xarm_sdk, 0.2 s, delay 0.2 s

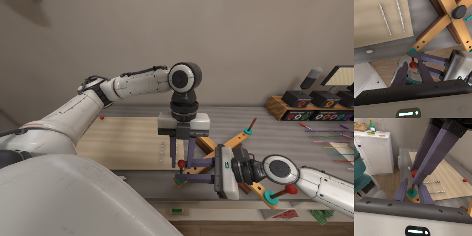R 301 148 137, -32 82 -47, 93 36 -1, 33. L 305 151 177, -21 -12 -97, 54 -84 -1, 37. Base. Head 36 40. Camera 139 49 528, 62 44 -64, 58 -81 0
right.set_servo_cartesian([301.4, 148.0, 137.3, -179.1, -62.3, 110.5])
right.set_gripper_position(222)
left.set_servo_cartesian([305.5, 151.1, 177.5, -179.5, 14.2, 32.6])
left.set_gripper_position(243)
base.move(0.0, 0.0, 0.0)
head.move(35.5, 40.1)

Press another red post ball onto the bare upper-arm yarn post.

right.set_servo_cartesian([321.8, 118.0, 155.7, -179.2, -61.8, 109.2])
right.set_gripper_position(229)
left.set_servo_cartesian([327.5, 165.8, 196.7, -179.7, 13.6, 31.9])
left.set_gripper_position(251)
base.move(0.1, 0.0, 0.0)
